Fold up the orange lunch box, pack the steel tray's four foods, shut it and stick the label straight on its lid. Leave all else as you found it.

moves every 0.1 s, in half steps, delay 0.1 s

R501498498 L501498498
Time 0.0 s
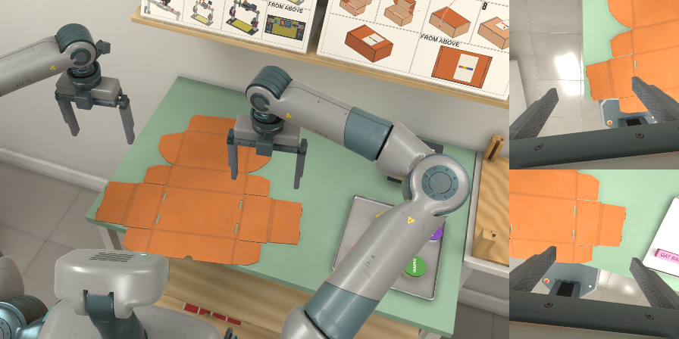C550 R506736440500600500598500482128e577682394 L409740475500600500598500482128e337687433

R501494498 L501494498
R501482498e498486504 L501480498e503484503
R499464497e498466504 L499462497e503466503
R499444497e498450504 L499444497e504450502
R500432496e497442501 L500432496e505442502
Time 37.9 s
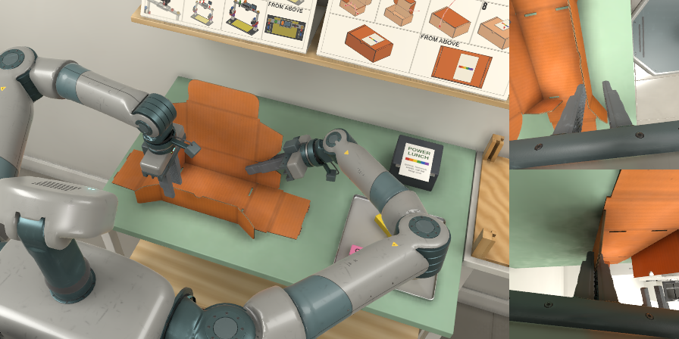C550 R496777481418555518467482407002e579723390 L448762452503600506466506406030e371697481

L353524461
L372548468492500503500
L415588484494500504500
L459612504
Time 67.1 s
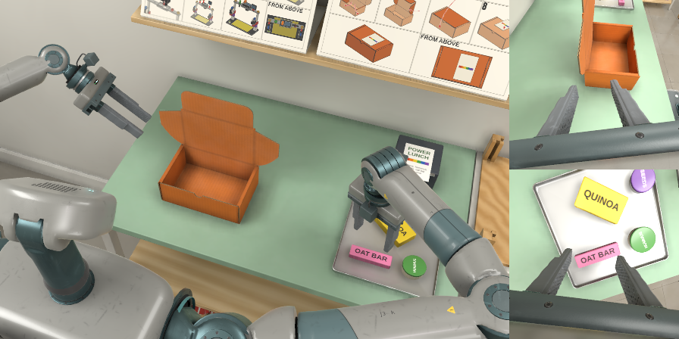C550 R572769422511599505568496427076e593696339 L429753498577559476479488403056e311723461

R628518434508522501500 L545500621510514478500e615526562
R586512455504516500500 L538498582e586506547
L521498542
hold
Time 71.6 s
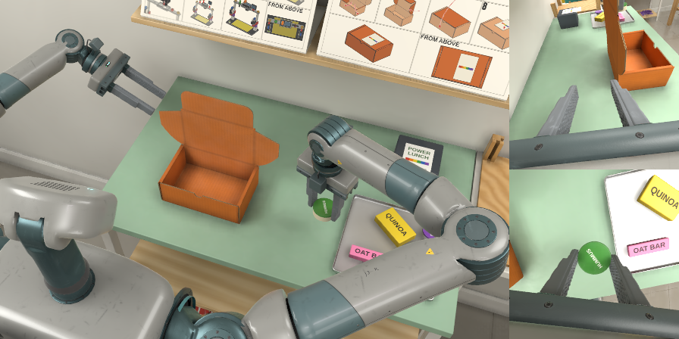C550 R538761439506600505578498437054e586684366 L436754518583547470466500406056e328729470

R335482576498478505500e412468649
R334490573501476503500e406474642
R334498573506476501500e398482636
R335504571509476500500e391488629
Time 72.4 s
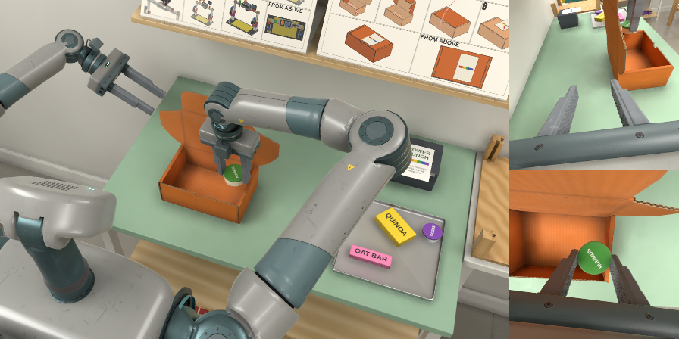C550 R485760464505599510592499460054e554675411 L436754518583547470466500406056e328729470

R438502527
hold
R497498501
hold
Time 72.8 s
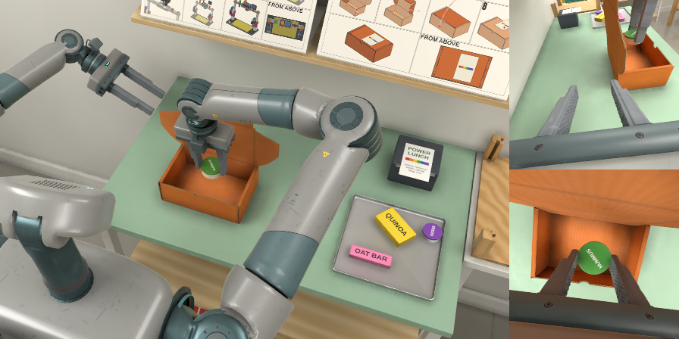C550 R473761469505599513594500466054e543675419 L436754518583547470466500406056e328729470

hold
hold
R507536514
R515574531
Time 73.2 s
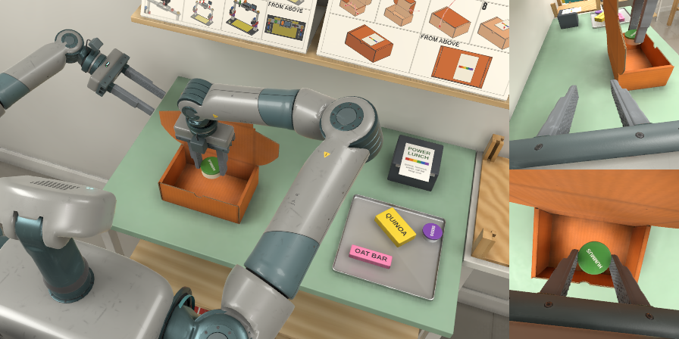C550 R473761469504599513594500466054e543675419 L435754518583547470466500406056e328729470

R520606544
R520612548e492574529
R515594535
R508570517503500499500
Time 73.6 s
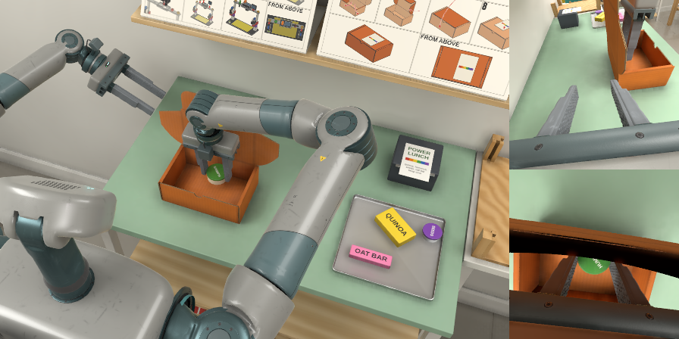C550 R476777476504599512594500466054e542685423 L436754518583547470466500406056e328729470

R505540504
R503520499503500499510
R501504498502500501509
R501502498
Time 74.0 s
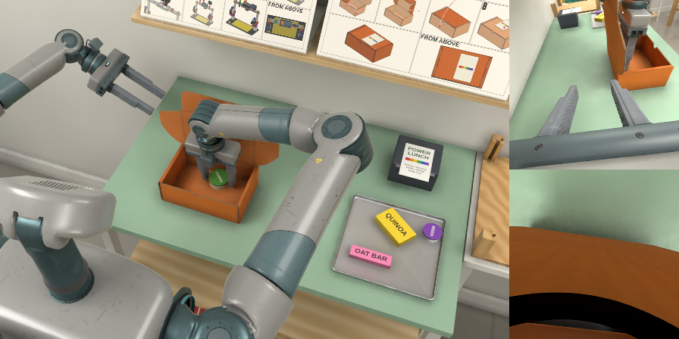C550 R477784477505599513594500466064e541690425 L435753518583547470466500406056e328729470

hold
R502498496500500500500
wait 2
R501498498
hold
R503498499
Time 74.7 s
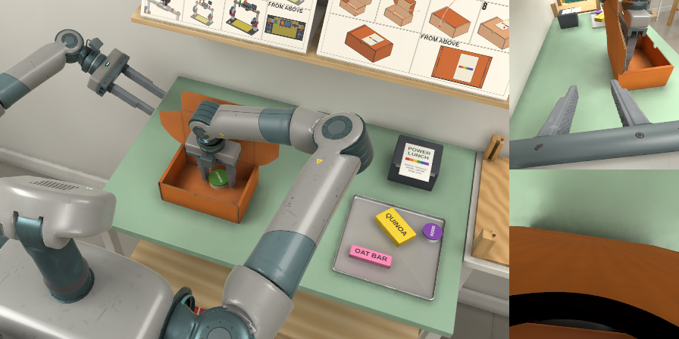C550 R477785477505599513594500466063e542690425 L436754518583547470466500406056e328729470

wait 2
R501452498
R502408496
R505370493
R518368484
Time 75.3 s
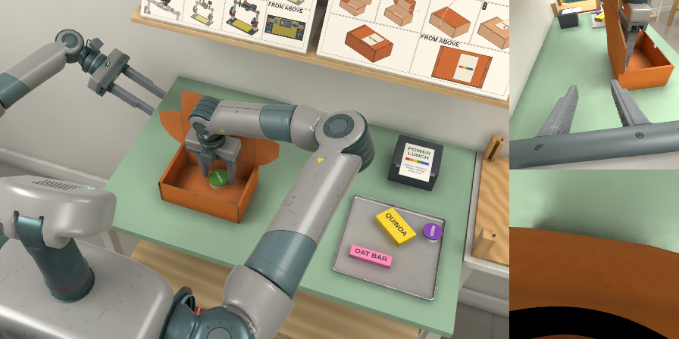C550 R477779478505599513594500466063e542687424 L436754518583547470466500406056e328729470

R554394463495502502500e544444450
R594430441489504504500e577468429
R627466421487506505500e602492412
R644488413484508506500e614510400
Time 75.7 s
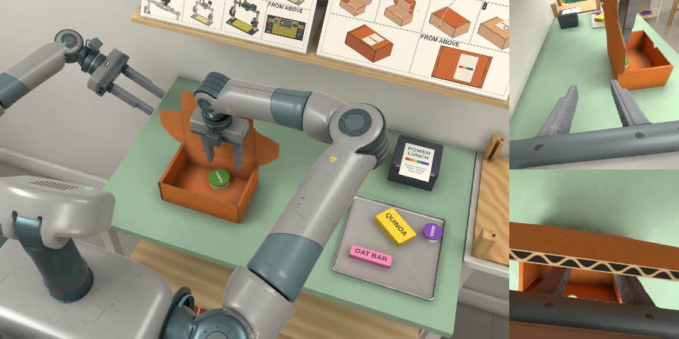C550 R484761473504599512594500465063e549677416 L435754518583547470466500406056e328729470

R649500411484508506500e612522394
R652506414485508504504e605528391
R656512425488506503500e594530391
R662514436493506501500e586536389
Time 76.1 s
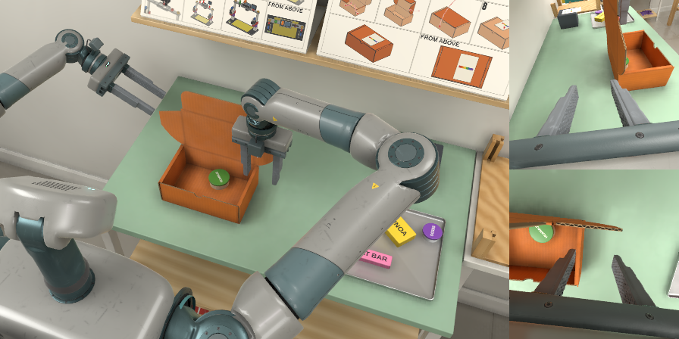C550 R507760460501600504592501461068e567679399 L436754518583547470466500406056e328729470

R667516449496506500500e577538390
R668518456498506499500e566538396
R670520462498506499500e554536402
R669520463498506499500e545532408
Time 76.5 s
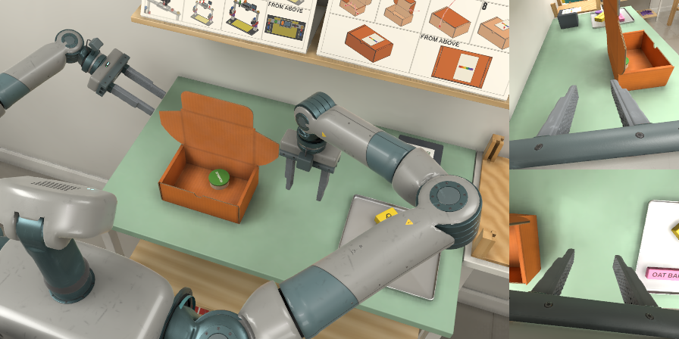C550 R534762451500600501591501458067e581685380 L436754518583547470466500406056e328729470

R668520465498506499500
R668518465501506498500
R670520466501506498500
R670520466501506498500e520528445
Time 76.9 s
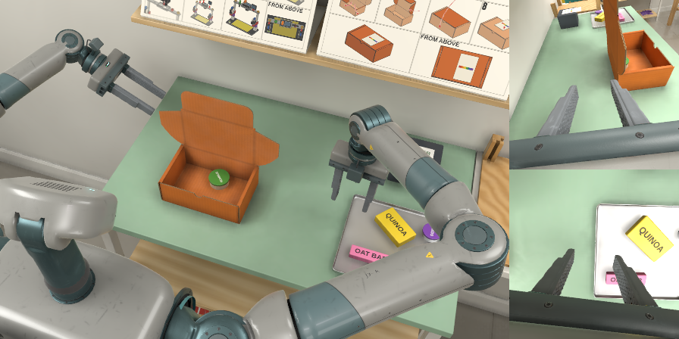C550 R561766446499600500589501455067e588690365 L436754518583547470466500406056e328729470

R670518466499506497500e515524452
R668518465499506497500e510520467
R668518465501506498500e508520477
R661518468501506498500
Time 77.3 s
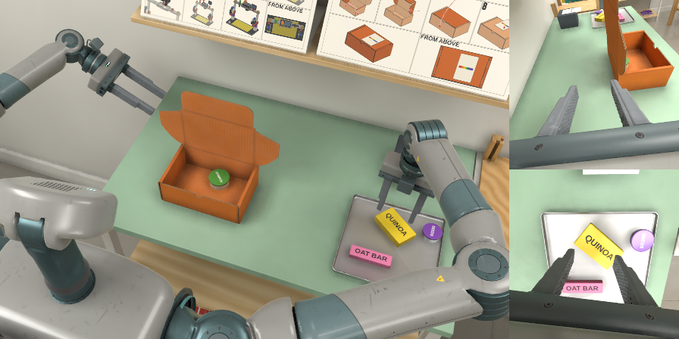C550 R589769440499600500588501452067e591695355 L436753518583547470466500406056e328729470

R615512477
R565504487
hold
hold
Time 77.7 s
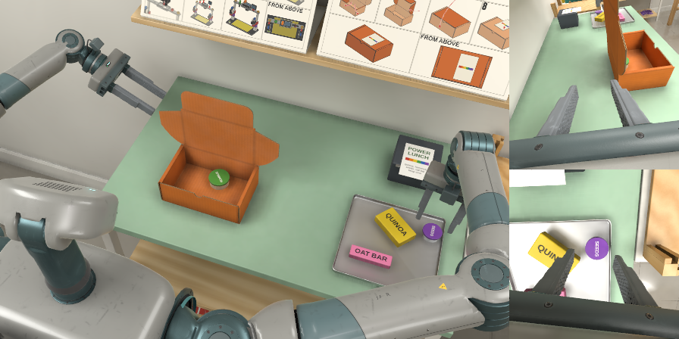C550 R610772436498600500587501450067e592698353 L436754518583547470466500406056e328729470

hold
R498498499
hold
hold
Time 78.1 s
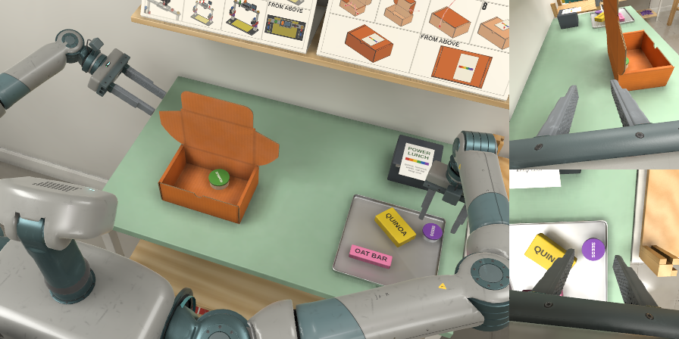C550 R611772436499600500587501450067e592698353 L436754518583547470466500406056e328729470

R494498499
hold
hold
hold
hold
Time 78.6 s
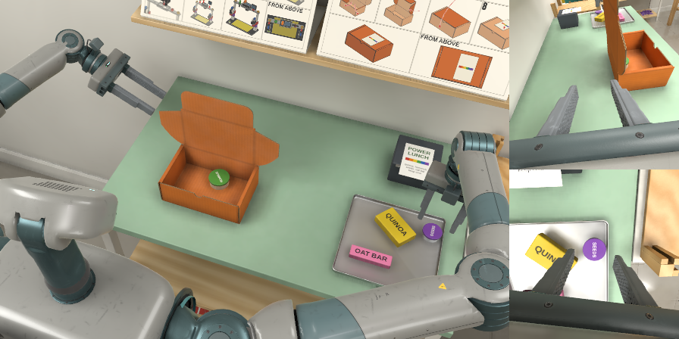C550 R610772436500600500587500450067e592698353 L436754518583547470466500406056e328729470

R498530499501510498500
R498558499501518498500
R499568497500518500500
R498554499
R498532499
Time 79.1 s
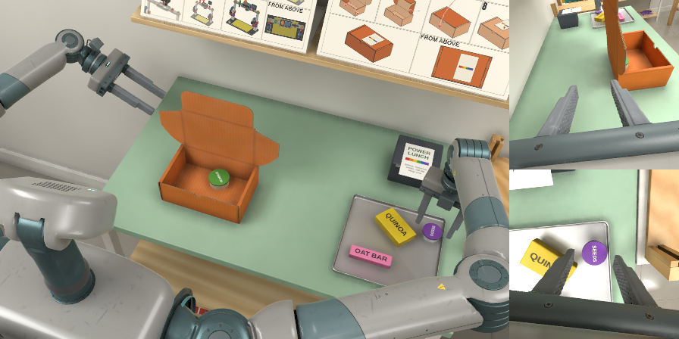C550 R610779436500600500583500444067e592700353 L436754518583547470466500406056e328729470

R498516499
hold
hold
hold
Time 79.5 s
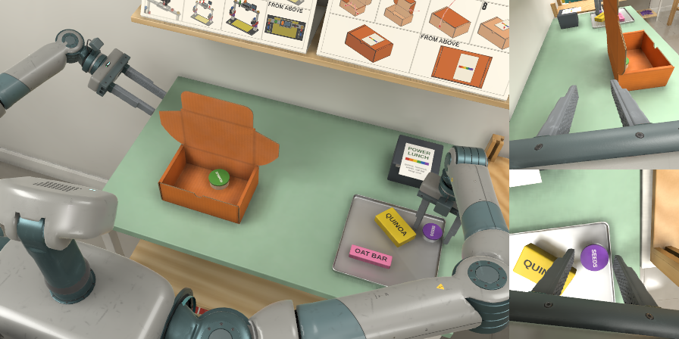C550 R610784436500600500582500442067e592702354 L436753518583547470466500406056e328729470

R498498499500500500474
hold
hold
hold
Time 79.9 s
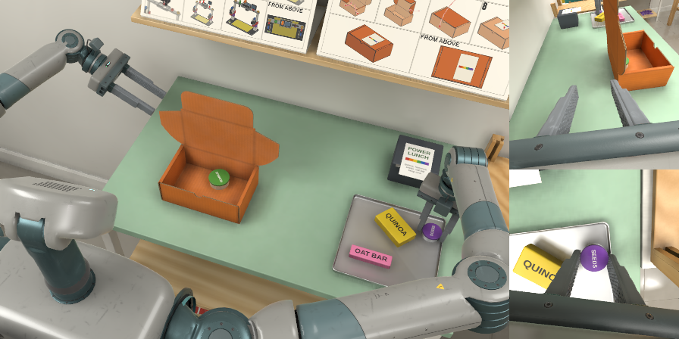C550 R610784437500600500582500442047e592702354 L436754518583547470466500406056e328729470

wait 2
R489446500
R475400502e496460500
R432390509501496498500
R387414518500494500500
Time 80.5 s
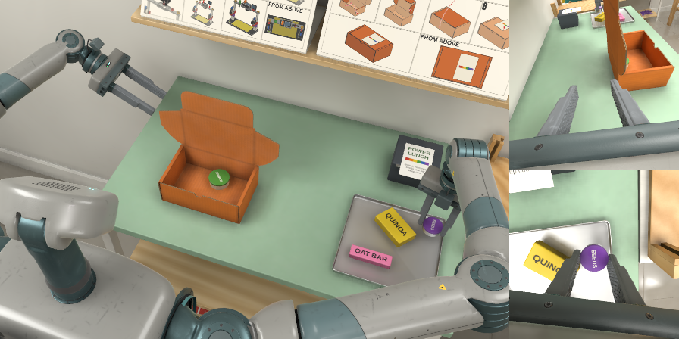C550 R608775437500600501582501442047e592700353 L436754518583547470466500406056e328729470

R352448524498492499500
R337466528497490501500e487472538
R331476530499490502500e484472550
R328478529499490502500e480470559
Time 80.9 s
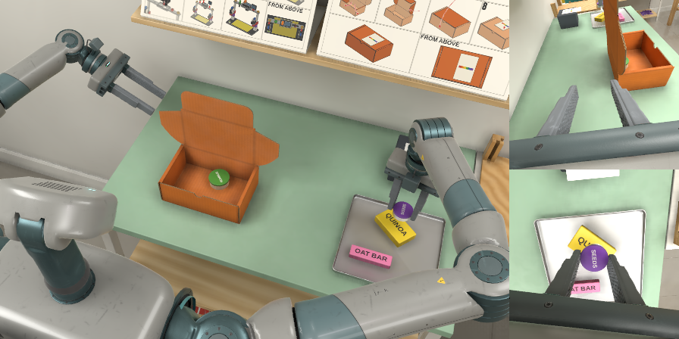C550 R586766441501600500584499446047e591694355 L436754518583547470466500406056e328729470

R326480528499492502500e477470566
R328478529499492502500e471470579
R328478529501492503500e466472588
R328480529501490503500e459468593
